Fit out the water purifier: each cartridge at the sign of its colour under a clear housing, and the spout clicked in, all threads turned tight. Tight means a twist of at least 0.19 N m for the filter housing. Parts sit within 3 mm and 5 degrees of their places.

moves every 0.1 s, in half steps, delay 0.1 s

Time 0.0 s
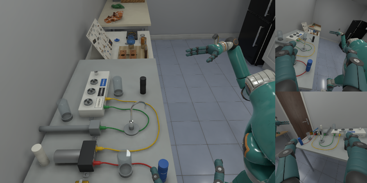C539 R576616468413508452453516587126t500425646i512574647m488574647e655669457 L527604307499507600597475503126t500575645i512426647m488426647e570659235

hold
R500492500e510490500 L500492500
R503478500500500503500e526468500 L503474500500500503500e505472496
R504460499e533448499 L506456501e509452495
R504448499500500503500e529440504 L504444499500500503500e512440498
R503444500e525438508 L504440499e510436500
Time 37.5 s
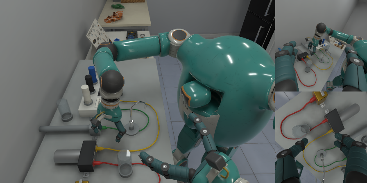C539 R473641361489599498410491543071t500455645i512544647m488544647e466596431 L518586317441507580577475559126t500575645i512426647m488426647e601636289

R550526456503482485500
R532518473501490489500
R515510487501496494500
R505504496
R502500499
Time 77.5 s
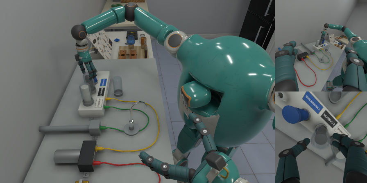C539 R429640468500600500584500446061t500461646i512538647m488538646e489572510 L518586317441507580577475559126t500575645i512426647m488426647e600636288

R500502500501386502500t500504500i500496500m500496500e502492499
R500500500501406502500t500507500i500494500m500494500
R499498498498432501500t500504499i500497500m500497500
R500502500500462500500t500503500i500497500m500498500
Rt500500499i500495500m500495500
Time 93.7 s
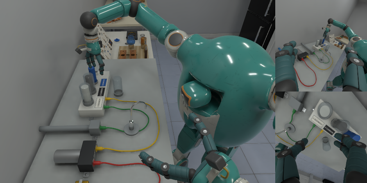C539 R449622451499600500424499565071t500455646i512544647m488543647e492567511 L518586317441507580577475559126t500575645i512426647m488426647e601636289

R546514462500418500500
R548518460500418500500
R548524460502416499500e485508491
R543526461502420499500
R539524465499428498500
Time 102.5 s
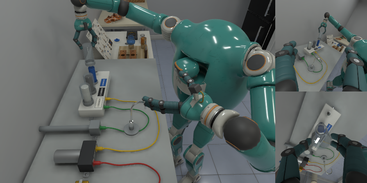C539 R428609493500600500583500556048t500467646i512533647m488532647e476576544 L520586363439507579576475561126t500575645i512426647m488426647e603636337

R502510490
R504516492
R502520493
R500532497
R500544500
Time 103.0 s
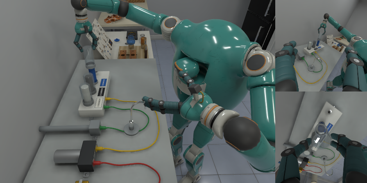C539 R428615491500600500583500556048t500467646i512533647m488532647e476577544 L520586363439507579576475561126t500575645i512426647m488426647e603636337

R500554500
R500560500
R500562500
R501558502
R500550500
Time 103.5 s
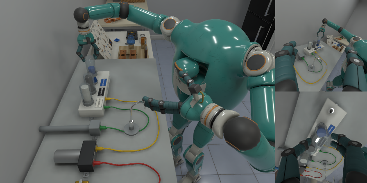C539 R428631491500600500583500556048t500467646i512533647m488532647e477581547 L520586363439507579576475561126t500575645i512426647m488426647e603636337

R500538500
R500526500
R500516500
R500510500
hold
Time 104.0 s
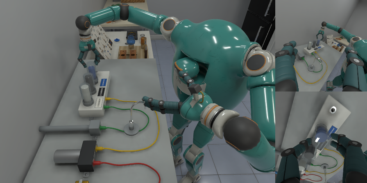C539 R428638491500600500583500556048t500467646i512533647m488532647e477583547 L520586363439507579576475561126t500575645i512426647m488426647e603636337

hold
R500500500
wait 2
R501504502
R503510503
R503512503502500499500
R501510502502506499500
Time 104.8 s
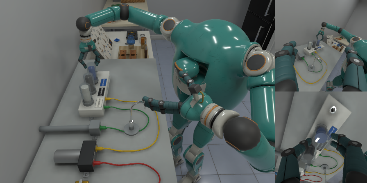C539 R428639492500600500583500556048t500467646i512533647m488532647e477583548 L520586363439507579576475561126t500575645i512426647m488426647e603636337

R500506500499544498500e500496500
R500502500499584498500
R501502502500608500500
R501502502500616500500
R501502502500618500500
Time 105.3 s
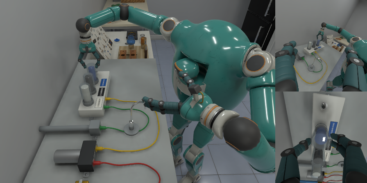C539 R428640492500600500600500495048t500466646i512532647m488531647e477583547 L520586363439507579576475561126t500575645i512426647m488426647e603636337

R501502502502618499500
R504502502502620499500e502490499
R504502502500620500500
R504502502500618500500
R504502502499618498500
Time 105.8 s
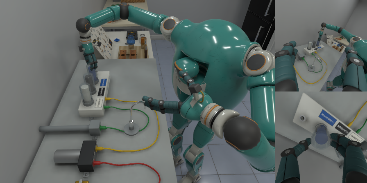C539 R428641492500600500540500408048t500466646i512532647m488531647e477581547 L520586363439507579576475560126t500575645i512426647m488426647e603635337

R503502500499620498500
R503502500500620500500
R503502500502618499500
R504502499499618498500
R504502499499620498500
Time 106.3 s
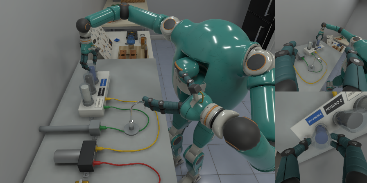C539 R428641492500600501435501424048t500466646i512532647m488531647e478581547 L520586363439507579576475560126t500575645i512426647m488426647e603635337

R504502499499618498500
R502502499500618500500e499496498
R502502499500620500500
R502500499499618498500
R502502499499616498500t500511498i500492499m500493499
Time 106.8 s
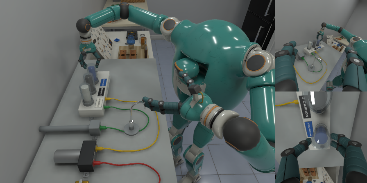C539 R428641492500600500403500525048t500467646i512532647m488532647e478581548 L520586363439507579576475561126t500575645i512426647m488426647e603636336

R502502499500606500500t500504500i500497500m500497500
R502502499500582500500t500499500i500501500m500501500
R500502500500516500500t500498500i500502500m500502500
R500502500500446500500t500497500i500503500m500503500e499498498
R500500500500404500500t500496500i500504500m500504500
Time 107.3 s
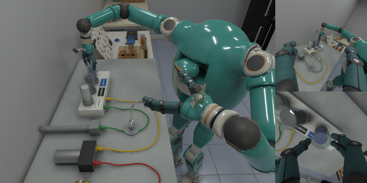C539 R428641492500600500431500572053t500464646i512534647m488534647e478581548 L520586363439507579576475561126t500575645i512426647m488426647e603636336

R499498498500388500500t500496500i500505500m500505500
R500498500500384500500i500503500
R500502500500382500500m500502500
R500502500500382500500e500494497
R500500500500382500500
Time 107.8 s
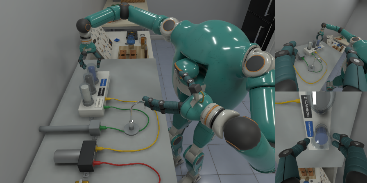C539 R428641492500600500403500475061t500460646i512538647m488538647e478581547 L520586363439507579576475561126t500575645i512426647m488426647e603636337

R500498500501382502500
R501508502503384500500
R497498500500382500500
R498498501500382500500
R501500502500382500500
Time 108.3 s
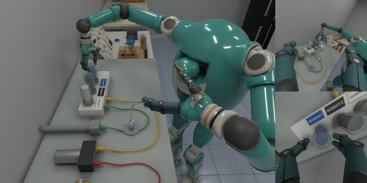C539 R428641492501600500479500402061t500460646i512538647m488538647e477582547 L520586363439507579576475560126t500575645i512426647m488426647e604635337

R500500500500382500500
R499500498500382500500
R500502500500382500500
R500500500501382502500e501496502
R500500500501382502500
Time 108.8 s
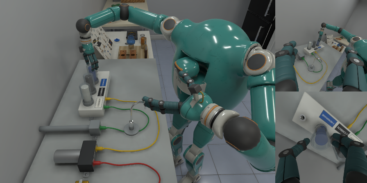C539 R428641492501600500579500438061t500460646i512538647m488538647e477582547 L520586363439507579576475561126t500575645i512426647m488426647e603635337

R502498499500382500500
R500498500500386500500t500504500i500496500m500496500
R500502500500406500500t500507500i500494500m500494500
R500502500500432500500t500504499i500497499m500497499
R500500500500464500500t500501500i500497500m500497500
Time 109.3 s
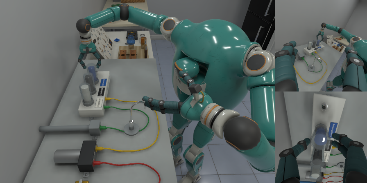C539 R428641492500600500593500536053t500464646i512534647m488534647e477583547 L520586363439507579576475561126t500575645i512426647m488426647e603635337

R502500499500488500500i500495500m500495500
hold
Ri500495500m500495500
R500500500500506500500t500506499i500498499m500498499
R500500500500536500500t500511498i500495499m500495499
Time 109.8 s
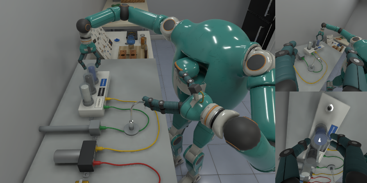C539 R429641492500600501592500540051t500463646i512531647m488531647e477583548 L520586363439507579576475561126t500575645i512426647m488426647e603636337

R500500500500572500500t500515497i500492498m500492498
R500500500499598498500i500491498m500491498
R500500500499612498500t500514497i500490498m500490498e500494500
R500500500500618500500t500514497
R500498500500618500500
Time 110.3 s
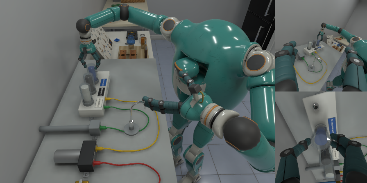C539 R428641492501600500593499463049t500465645i512531646m488531646e477582547 L520587363439507579576475560126t500575645i512426647m488426647e603636336

R501498502500616500500
R501500502500618500500
R501500502500618500500
R501498502500618500500e502490499
R501498502500618500500
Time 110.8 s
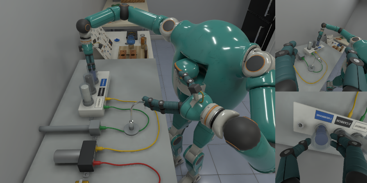C539 R428642492500600500509500400049t500465645i512531646m488531646e477582547 L520586363439507579576475561126t500575645i512426647m488426647e603636337

R501500502500618500500
R503500500499618498500
R503498500499620498500
R501500502500618500500
R503500500502618499500
